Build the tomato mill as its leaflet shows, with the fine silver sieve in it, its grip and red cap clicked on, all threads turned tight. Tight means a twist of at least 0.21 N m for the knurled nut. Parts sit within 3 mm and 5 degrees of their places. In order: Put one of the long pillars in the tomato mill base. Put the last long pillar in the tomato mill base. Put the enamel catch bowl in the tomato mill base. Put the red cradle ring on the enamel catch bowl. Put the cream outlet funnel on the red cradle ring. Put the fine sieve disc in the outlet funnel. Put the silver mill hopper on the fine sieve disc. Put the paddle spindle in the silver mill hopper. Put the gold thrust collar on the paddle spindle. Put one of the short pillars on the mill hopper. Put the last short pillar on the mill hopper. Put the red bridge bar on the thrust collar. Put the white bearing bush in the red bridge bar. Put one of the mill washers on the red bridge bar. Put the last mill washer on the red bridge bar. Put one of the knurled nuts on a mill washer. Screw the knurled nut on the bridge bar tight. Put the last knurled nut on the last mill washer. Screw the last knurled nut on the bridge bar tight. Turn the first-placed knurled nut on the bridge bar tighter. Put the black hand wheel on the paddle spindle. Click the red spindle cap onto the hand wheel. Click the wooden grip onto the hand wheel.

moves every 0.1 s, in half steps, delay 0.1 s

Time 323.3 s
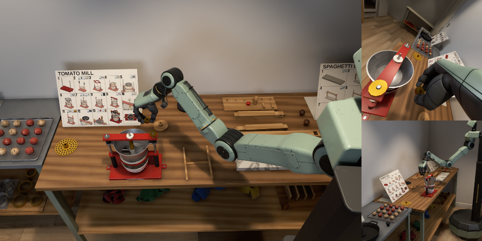C545 R451729481501600500401501517019t520534649i532572650m507573649r487551567e537708429

R416462442501480503500
R416464442501482503500
R418464441499482502500
R417464443499480502500
R429468452501482503500
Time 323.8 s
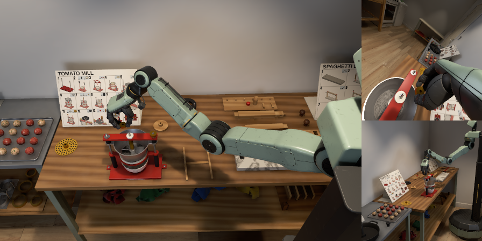C545 R428720465501600500400501498019t520534649i531572650m507573649r487552567e522691425

R448474464501488503500
R468484478499494502500
R486492492
hold
hold
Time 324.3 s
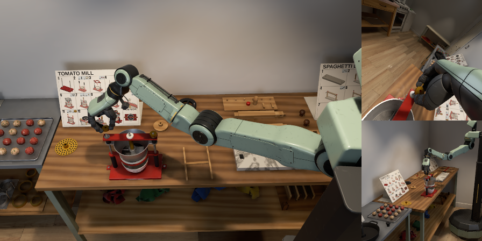C545 R417715458500600500401500490019t520534649i531572650m507573649r487552567e517681423

hold
hold
hold
R500498500500498500500i497490497m501494498
hold
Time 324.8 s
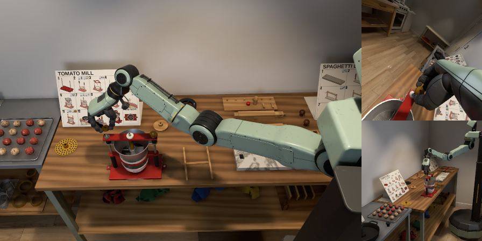C545 R417715458500600500401500489019t520534649i531572650m508573649r487552567e517681424

hold
hold
R498516499
R494530498
R494530498
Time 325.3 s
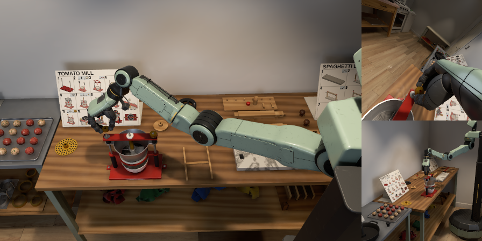C545 R416718458500600499401500489020t520534649i531573650m508573650r487552567e517682423

R496520499
R498516499
R500512500
hold
R500502500
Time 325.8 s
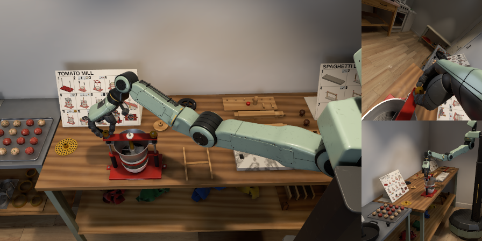C545 R416723458500600500401500489020t520534649i530573650m508573650r487552567e517683423

hold
hold
R500506500500502500500
R500512500500508500500
R500510500500528500500
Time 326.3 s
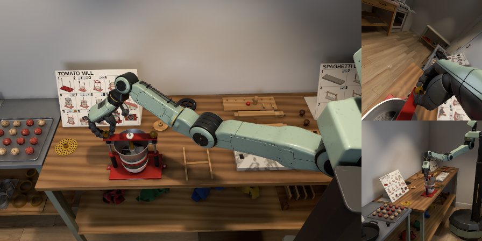C545 R416724458500600500400500492020t520534649i530572650m508573650r487552567e518685422

R499504502502550501500
R499504502502562501500
R500504500500568500500
R499504502500568500500
R499504502501560498500
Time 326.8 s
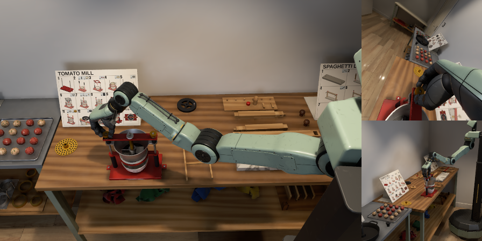C545 R416724458499600499409499541020t520534649i530572650m508573650r487552567e518695415

R500504500501544498500
R500504500503522499500
hold
R499504502500502500500
hold
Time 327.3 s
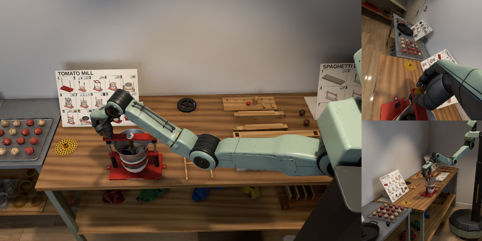C545 R416724458499600500423499564020t520534649i530572650m508573650r487552567e516696410

hold
Rt501510497i499494498m500497499
Rt500502500i500499500m500499500
R500502500t500499500i500501500m500501500
hold
Ri500501500m500501500
Rt500499500i500501500m500502500
Rt500496500i499504500m500505500
Rt500493500i500512500m500511500r500498505
Rt500491500i500515499m500514500r500498506
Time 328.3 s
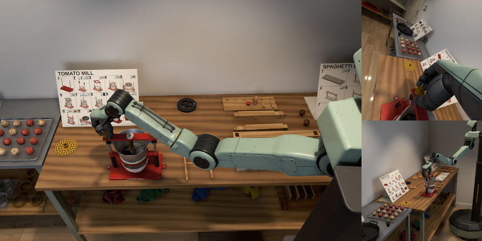C545 R416724458499600500423500564028t519529649i530576650m508577650r487552567e516696410

Rt500494499i500510499m500509500r500499506
Rt500498500r500499507
Rt500501500r500499506
Rt500502500r500499505
hold
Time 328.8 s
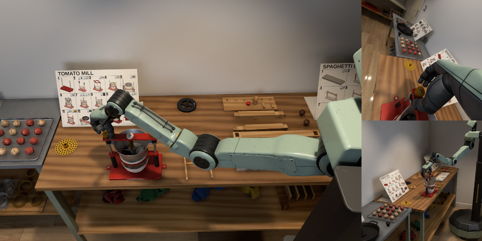C545 R416724458499600500423500564046t519523649i530588649m508588650r487549578e516696410

R499500504
R493502508r500500501
R484504507
R476502497
R469500492
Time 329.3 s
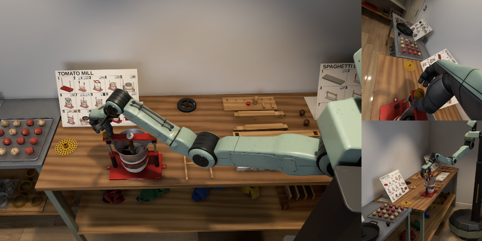C545 R414725459500600500423500564046t519522649i530588649m508588650r487549580e515692410

R465500501
R466500514t502506500
R472500526t500508499
R485498533t499509499
R500498537t497507499
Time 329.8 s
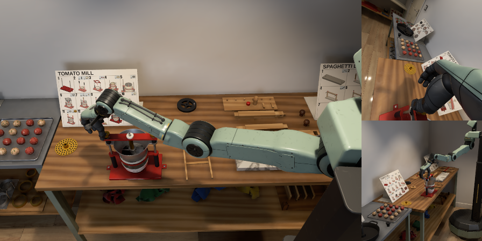C545 R405725461500600500423500564046t523523649i530588649m508588650r487549580e510676412

R514498536
R526500528t494501500
R533504515t494498500
R536504502t495495501
R535504488t496493501
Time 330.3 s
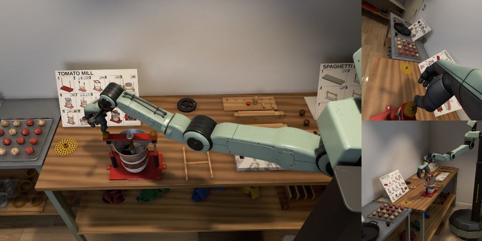C545 R410724468499600500424499565036t519533648i530588649m508588650r487549580e513684415

R529504475t498491501
R518504466t501490501
R503504465
R491502468499500497500t504496501
R479500472t506498501
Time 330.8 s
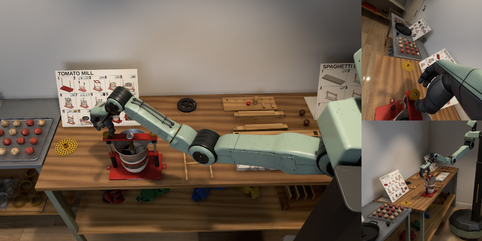C545 R414725462499600500423499564047t514521649i530588649m508588650r487549580e515693411

R470500484t506501500
R468500500t505504500
R469498513t503505499
R475498524t501506499
R485500531t499508499
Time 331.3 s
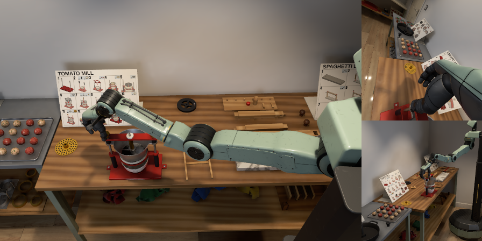C545 R407725459501600500423501564050t522518649i530588649m508588650r487549580e511682411

R499500534t497507499
R512500535t495506500
R525500529t493503500
R534502516t492499500
R536504502t493496500
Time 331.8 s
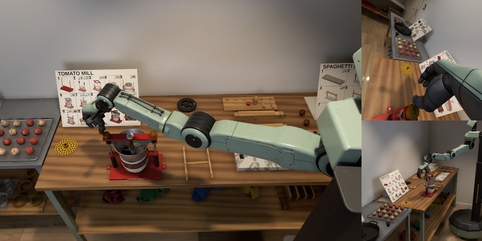C545 R408724468500600500424500564037t522531648i530588649m508588650r487549580e512680415

R535506488t495493501
R529504475t498492501
R518502466t500493501
R504502463t503494501
R492502467
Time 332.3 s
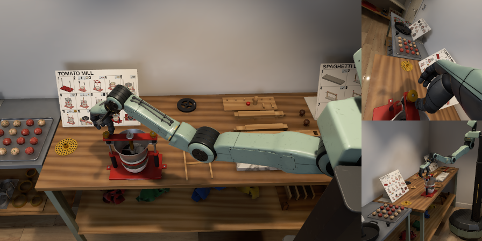C545 R415725463499600500423499564045t514524649i530588649m508588650r487549580e516693412

R478502474t506499500
R470500484t506502500
R468500498t505504500
R469498513t504507499
R475498524t502508499
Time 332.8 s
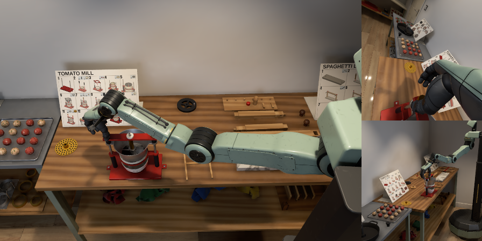C545 R408725459500600500423500564051t521517649i530588649m508588650r487549580e511683411

R485498531t500509499
R499500534t498508499
R512500535t496506499
R525502529t494503500
R533502515t493499500
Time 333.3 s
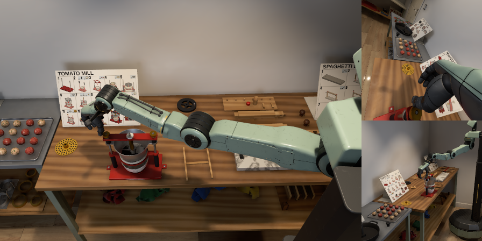C545 R406724467500600500424500564039t524530648i530588649m508588650r487549580e511676415

R536504502t495496501
R533504487t497494501
R528504474t499492501
R518502466t500494501
R504502463t502493501
